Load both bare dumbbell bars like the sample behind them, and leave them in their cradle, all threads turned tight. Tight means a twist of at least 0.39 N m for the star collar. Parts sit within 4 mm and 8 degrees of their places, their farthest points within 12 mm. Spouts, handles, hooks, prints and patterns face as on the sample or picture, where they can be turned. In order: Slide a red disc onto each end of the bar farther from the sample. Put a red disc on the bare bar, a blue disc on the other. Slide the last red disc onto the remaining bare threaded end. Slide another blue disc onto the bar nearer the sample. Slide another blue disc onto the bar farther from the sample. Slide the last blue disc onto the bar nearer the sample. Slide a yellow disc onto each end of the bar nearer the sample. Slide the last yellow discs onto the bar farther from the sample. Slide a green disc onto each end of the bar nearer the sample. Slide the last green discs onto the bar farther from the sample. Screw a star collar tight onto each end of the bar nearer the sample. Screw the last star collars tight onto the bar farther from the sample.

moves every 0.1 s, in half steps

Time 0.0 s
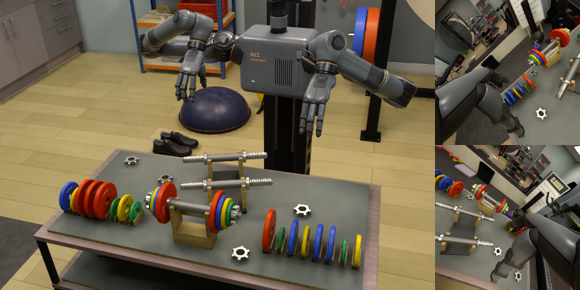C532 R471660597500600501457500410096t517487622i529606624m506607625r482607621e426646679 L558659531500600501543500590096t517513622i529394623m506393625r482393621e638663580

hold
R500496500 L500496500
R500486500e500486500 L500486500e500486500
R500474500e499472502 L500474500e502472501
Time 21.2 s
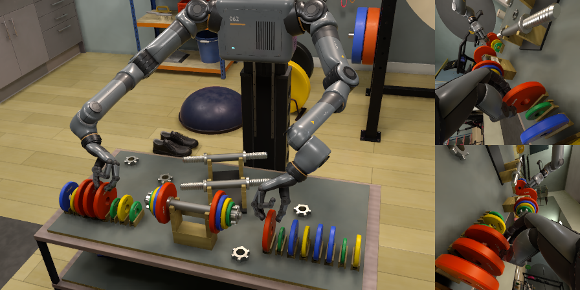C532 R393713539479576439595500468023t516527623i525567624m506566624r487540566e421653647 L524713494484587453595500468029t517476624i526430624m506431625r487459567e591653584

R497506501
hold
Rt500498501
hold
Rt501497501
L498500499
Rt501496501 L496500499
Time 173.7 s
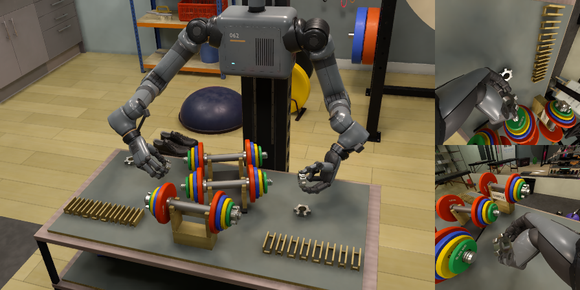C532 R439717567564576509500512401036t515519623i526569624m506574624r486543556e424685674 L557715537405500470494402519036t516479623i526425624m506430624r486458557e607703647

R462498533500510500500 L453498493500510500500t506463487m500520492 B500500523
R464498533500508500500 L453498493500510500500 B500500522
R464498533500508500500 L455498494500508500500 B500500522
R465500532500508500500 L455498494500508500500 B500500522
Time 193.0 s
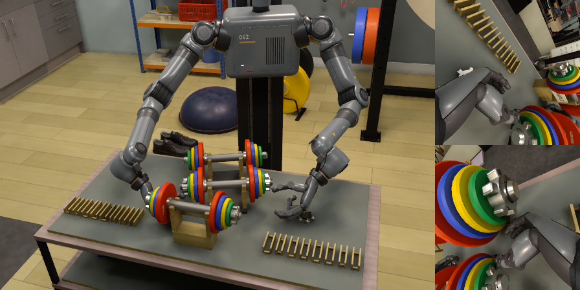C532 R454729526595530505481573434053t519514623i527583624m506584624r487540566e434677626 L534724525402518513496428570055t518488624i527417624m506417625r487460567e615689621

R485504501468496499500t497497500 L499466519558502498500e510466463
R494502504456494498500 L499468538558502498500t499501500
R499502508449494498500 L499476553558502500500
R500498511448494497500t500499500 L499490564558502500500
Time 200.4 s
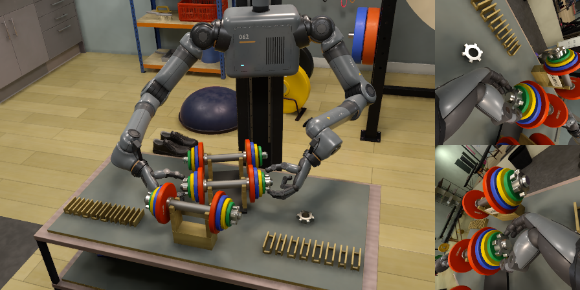C532 R455719540597524509496547412061t510509622i527582624m506590624r487541560e428682645 L531718541403517515497424565060t523491624i527415625m506415625r487458560e624689629

R448508525506504517500t506497501i501514500m500503500r500499505e469476525 L542504490492508486500t495503500i501492499m500496500r500501505
R444502552507508533500i500499500m500497500r500500504e453466563 L535504487485516473500t497499500i500502500m500502501r500500503
R444502579510510547500i499494500m500495500 L523502483478522462500i500505501r500500502
R444502592513512552500m500495500 L519502479474526456500t499499500m500502500
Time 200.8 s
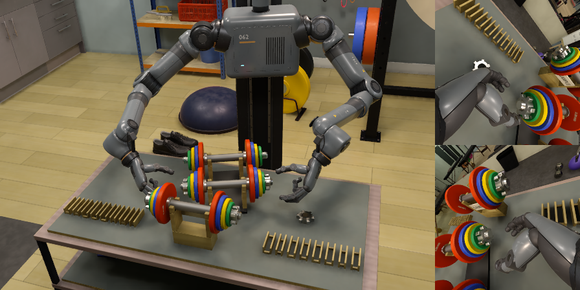C532 R442721551589545506480549415069t516505623i528590624m506591624r487540566e419675658 L539719538410537522491433573067t517495624i527410625m506412625r487459566e627684624

R444506592512512554500i500497500 L517504477473526453500i500502500
R446508591512510554500 L518504475473526453500
R449506590512510554500 L515504476475526454500
R449506590512510554500m500499500 L515504478475526454500
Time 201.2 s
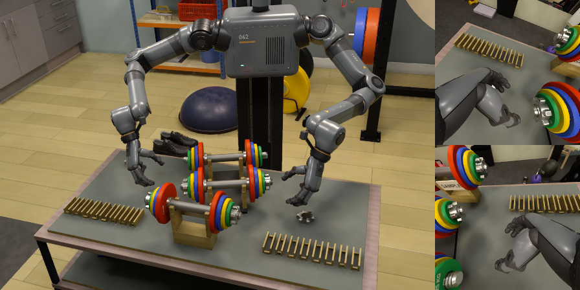C532 R429723571564577504454542422066t516506623i527588624m506588624r487540566e410659678 L544721533434570528487453588065t517494624i527413625m506412625r487460566e626677616

R446508591512512554500 L515504478472526455500
R445510590511512555500 L514504480472528455500
R445510588511512555500 L514506480475528454500
R445510590512512554500 L512508479474526456500
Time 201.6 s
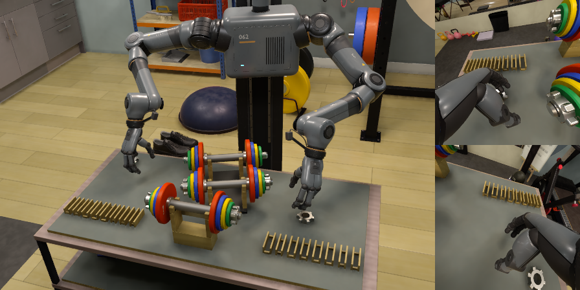C532 R416725591527596507433524430066t516506623i527588624m506588624r487540566e411648692 L548723528468592521495476597065t517494624i527412625m506412625r487460566e624672610

R443512590512512554500 L512508481472526455500
R444514586511512555500 L513508483472526455500
R448518581511512551500 L513510483474526456500e491484484
R464524557508510535500t501500500 L510514485476526457500
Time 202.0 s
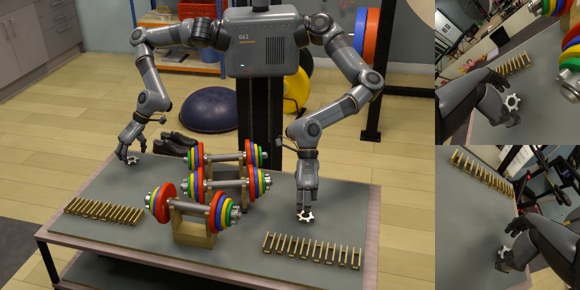C532 R404728610489598514422500437066t516506623i527587624m506588624r487540566e415647702 L552725523504600504510496599065t517494624i527412625m506412625r487460566e621668606

R480528531504504517500 L509516488476524461500
R489518511 L508520490486514475500
L509522493495504492500
R500500500 L506516496
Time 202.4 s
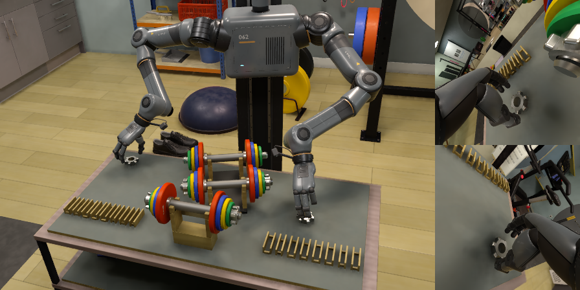C532 R401731614482597516422496438066t517506624i527587624m506588624r487540566e415648703 L555729520523597491521504598065t517494624i527412625m506412625r487460566e619669605

hold
hold
hold
hold
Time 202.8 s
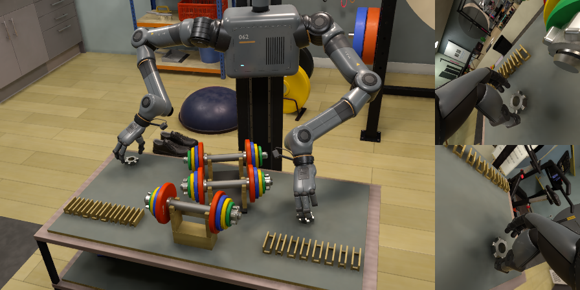C532 R401732614482597516422496438066t517506624i527587624m506588624r487540566e415648703 L555730520523597491521504598065t517494624i527412625m506412625r487460566e619669605

R498504506500498500500 L502506501
R495510509500496500500 L502514501
R495518509500496500500 L500522500
R495522507 L500526500500498500500
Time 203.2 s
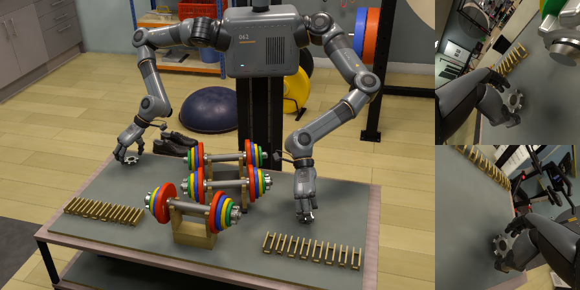C532 R400734615482597516423496436066t517506624i527587624m506588624r487540566e416648704 L555734520523597491521504598065t517494624i527412625m506412625r487460566e619670605

R497520503500498500500 L502524501
R499516502 L503518499
hold
L500502500
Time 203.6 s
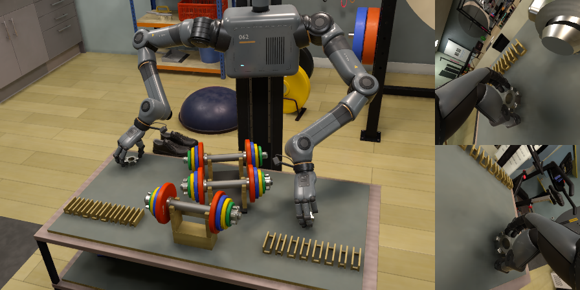C532 R400737616482597516424496436066t517506623i527587624m506588624r487540566e416650704 L556737520523597491520504598065t517494624i527412625m506412625r487460566e618672606

R500500500
Re496494494
hold
Rt500501500
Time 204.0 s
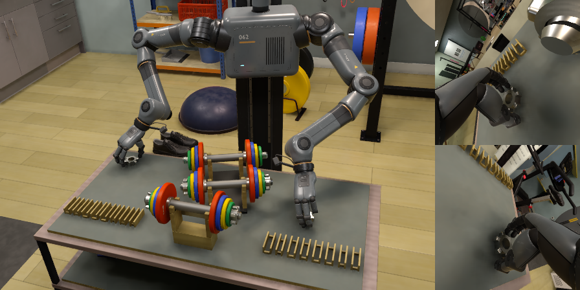C532 R400737616482597516423496436066t517505623i527587624m506588624r487540566e416649704 L556737520523597491520504598065t517494624i527412625m506412625r487460566e618672606

Rt500503500i500496500m500497500 Lt500498500i500503500m500503500
R500502500t500509500i499490500m500492500 L500500500t500492500i499509500m500508500
Rt500513500i499487500m500488500 L500502500t500489500i499512500m500512500
Rt500512500i499488500m500488500 Lt500489500i499512500m500512500
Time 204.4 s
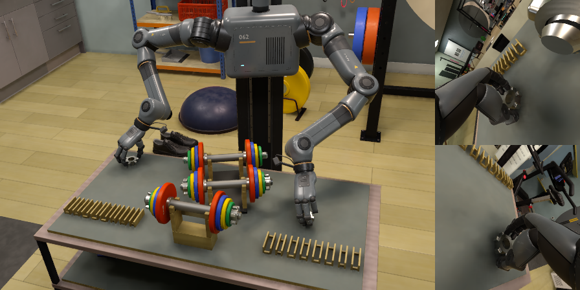C532 R400737616482597516424496436048t516513624i526576624m506578624r487540566e416649704 L556737520523597491520504598047t517486624i526423625m506422625r487460566e617672606

Rt501511500i499489500m500495500 Lt500490500i499512500m500502500
Rt501502500i500496500m500504500 Lt500494500i500505500m500496500
Rt501499500i500501500m500499500 Lt500501500i500501500m500500499
Rt502514498i500494499m500491498r500500499 Lt502487497i499507498m500510497r500500499
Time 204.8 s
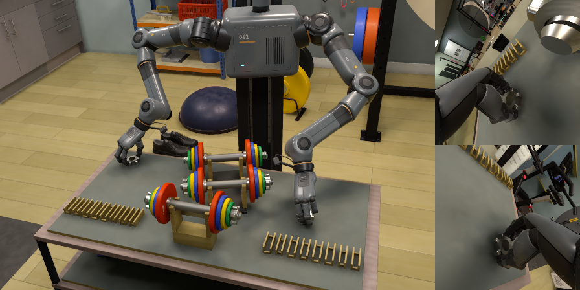C532 R400737616482597516424496436042t516515624i526571624m506577624r487540566e416649704 L556737520523597491520504598041t516483624i526428625m506422624r487460566e617672606

Rt503529493i499486497m500483496r500500497 Lt503472492i499515496m500518495r500500497
Rt504541486i498480494m500479493 Lt504460486i498520494m500521494
Rt504539487r500500497 Lt504464489i499518495m500518495r500500497
Rt505540486i498479493m500478492r500500497 Lt503471492i499516496m500516496r500500497
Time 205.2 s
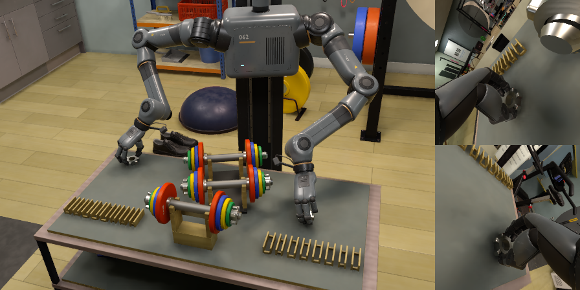C532 R400737615482597516424496436036t516519623i526569624m506574624r487541563e416649704 L556737520523597491520504598036t516481623i526430624m506426624r487460563e617672606

Rr500500497 Lt504472492i499515496
Rr500500497 Lr500500497
hold
R500500500r500501497 L500498500r500499497
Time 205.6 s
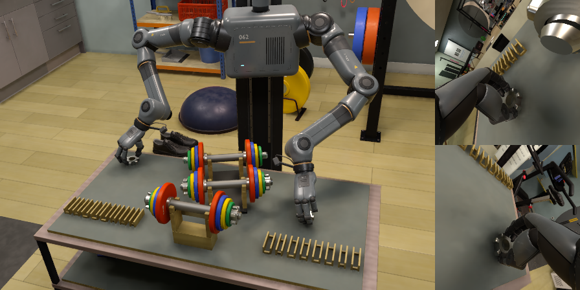C532 R400737615482597516424496436036t516519623i526569624m506574624r487541559e416649704 L556737520523597491520504598037t516481623i526431624m506426624r487460559e617672606

R500492500 L500490500
R503478499 L497476501
R507460494499500497500r500501499 L495458507500498504500t503471492r500499499e513482494
R512450490501500492500 L494450517505494508500
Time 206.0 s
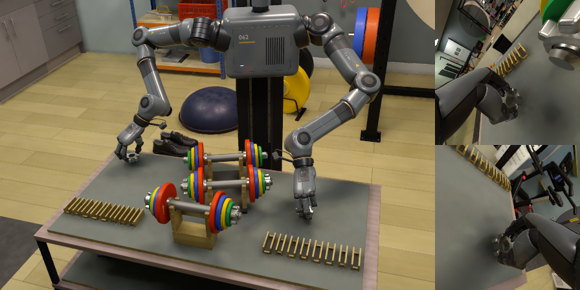C532 R401731615484597515423497436036t516519623i526569624m506573624r487542557e416647705 L555731521521597492519504598037t517481623i526431624m506426624r487458557e619670605

R526458478501500475500e503502503 L494460532513488522500t503467490i499516496m500517495r500499499
R536476467501500458500e503516499 L494478545520480533500t504463488i499518495m500519494
R542484458499498451500 L495486552524476539500t505460486i498520494m500521493
R542486456500498449500 L495488554523476541500
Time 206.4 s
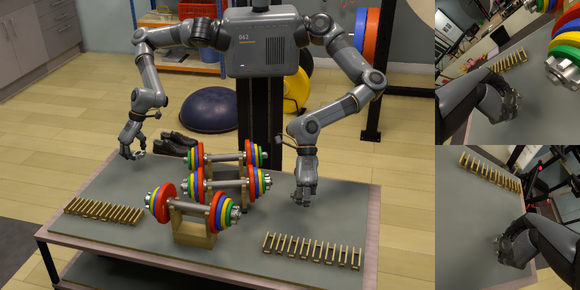C532 R409726607514598516427521435036t516519623i526569624m506573624r486542557e416648704 L553726532496600508505492600036t516481624i526431624m506426625r486457557e625670609

R542488458500498449500 L494490555523476541500t505460485
R543488461500498449500 L493490557524476539500
R542488462500500449500 L493490557524476539500
R543490461500500449500 L491490557523478541500e532512544
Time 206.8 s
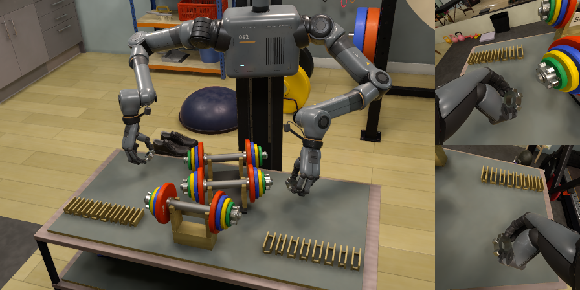C532 R420724598550585516441548435036t516519623i526569624m506573624r486542557e413650697 L550724545463591521492474596036t516481623i526431625m506426625r486457556e632674619

R543492461500500449500 L492492555523478541500e532510546
R543492461500500449500 L494494555524476539500t505462486
R543492459500500449500 L493494559526476540500t505463487i498519494m500520493
R545492459500500449500 L493494559525476541500t505464488m500519493
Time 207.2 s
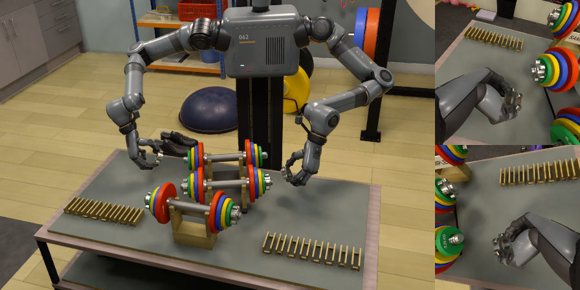C532 R431721589579559517464567435036t516519623i526569624m506573624r486542557e412658687 L547721557434570527486453587036t516481623i526431625m506426625r486457556e639677630

R545492461499500451500 L493494559523478541500
R545492461499498451500 L493494559523478541500
R544494463499498451500 L490494560523476541500
R542496469500500455500 L490496560524476539500
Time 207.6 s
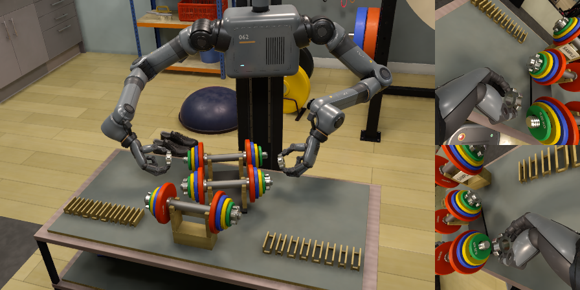C532 R441719580595526517491575435036t516519623i526569624m506573624r486542557e415669677 L544719570412541522488435575036t516481623i526431625m506426625r486457556e643681646

R537496482501500475500 L488496555522478538500t505463487m500520493
R529496492501500492500 L486496548520480537500
R518498498 L483496534512488524500
L480498520505496508500
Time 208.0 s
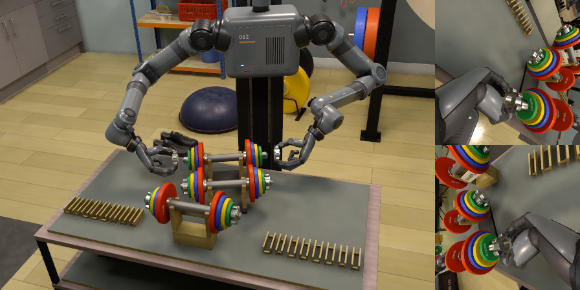C532 R447718578597518517497576435036t516519623i526569624m506573624r486542557e417673674 L541717579403519514495425565036t516481623i526431625m506426625r486457556e643684660

L484498509
hold
L500500500500500500500
L502500501
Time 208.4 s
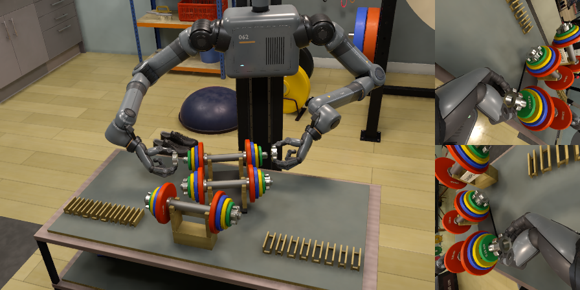C532 R446719578597518517497576435036t516519623i526569624m506574624r486542557e417673674 L539717579403518514495424565036t516481623i526431625m506426625r486457556e642685660

hold
hold
R507502498498502499500 L494502500
R515506499499504497500 L487506500
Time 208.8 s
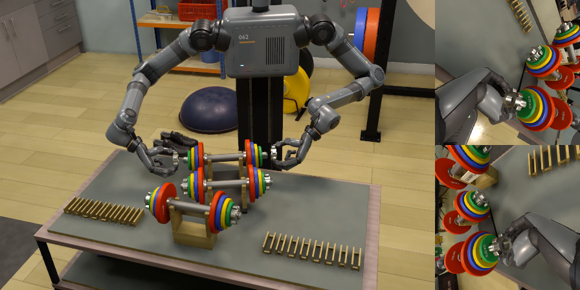C532 R447719578597518516497576435036t516519623i526569624m506574624r486542557e417674674 L538718579403519514495424565036t516481623i526431625m506426625r486457556e642686660

R518506503 L483504500
R516502502 L483502500
R515500499 L485500501
R515500499 L487498501
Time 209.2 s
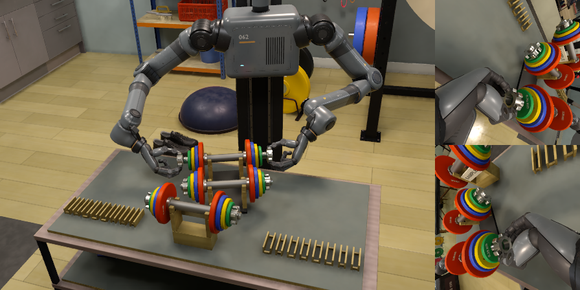C532 R451720578597517515497576435036t516519623i526569624m506574624r486542557e418675675 L535718579403519514495424565036t516481623i526431625m506426625r486457556e639688659

R515500501 L489500500
R512500502504500500500 L490498498496500499500
R506500500520500499500 L492498499481500499500
R506500502537500499500 L493498502463500501500
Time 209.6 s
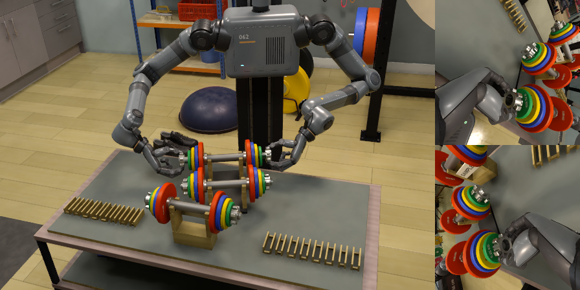C532 R452720578597516517497582443036t515519623i526569624m506574624r486542557e418674674 L534718579403521512494431572036t516481623i526431624m506426625r486457556e638689660

R506500502545500500500t507540486 L493498502455500500500
R506500502547500501500 L493498502453500499500
R506500502547500501500 L493500502452500501500
R506500502543498499500 L493500502457500501500t506462487m500521492
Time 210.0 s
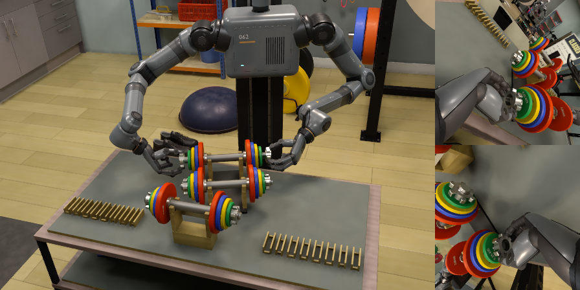C532 R453719579597509520496596473036t516519623i526569624m506573624r486542557e415670666 L534719579403524504494460591036t516481623i526431624m506426625r486457556e635692669

R504500501528498500500 L493500502474500501500
L493500502491500501500
hold
R504500500
Rt505531491i499485496m500484495 Lt504470492i499515496m500516495
R503504497t502511498i500495499m500494499 L497504497t501490499i500505499m500506499
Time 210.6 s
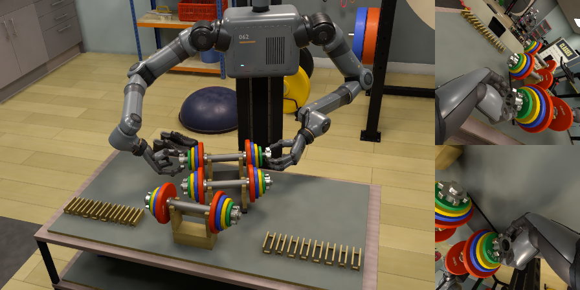C532 R453719579597508522496598481036t516518623i526569624m506573624r486542557e415670662 L534719579403524503494467594036t516481623i526431624m506426624r486457556e634692671

R501506492t500499500i500501500m500501500 L501510492t500501500i500499500m500499500
R500504483494500500500i500502500 L500518494i500498500
R501500470485500501500t501500500i500503500m500502500 L498528493503500499500t500500499i500497500m500497500
R502500456470500501500t502501500i500503500m500503500 L499540487505500498500t499499499i500496500m500497500
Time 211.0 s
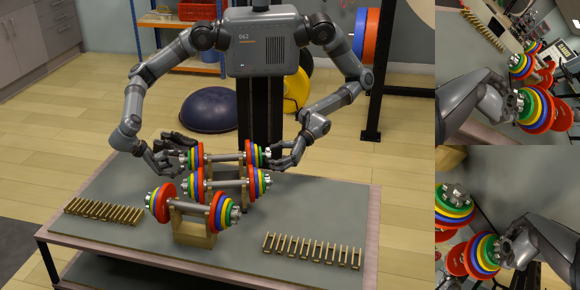C532 R453720577597509522497597476043t513513623i526570624m506575624r486542557e416671661 L534720578403523503495467594042t518487623i525432624m506425624r486457556e634692669

R501502441452502501500t504498500i501507500m500506500r500499501 L500552478510500497500t498501500i501490501m500494500r500501502
R500512438434500501500t505496500i501511500m500510500r500499505 L501556464512500496500t496502500i502480501m500490500r500501505
R501522447421500500500t504497500m500507500r500498506e525542524 L496536449511498500500t496498500m500493500r500501505e498502448
R501522468421502500500m500502500r500499506 L496504454508500501500t498498500i501494500m500498500r500501506e501494447
